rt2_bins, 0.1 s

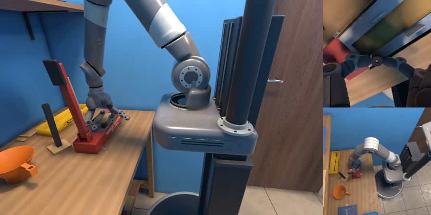R 462 -112 78, 0 0 -100, -66 -75 0, 22, tips 0 -24 159, 30 125 157, 0 21 160, -30 121 160. Base. Camera 85 561 511, 11 -90 -43, -99 -12 -1

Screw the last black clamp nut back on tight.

0 128 128 128 129 128 95 249 128 132 126 128 125 130 128 121 123 128 125 130 128 128 128
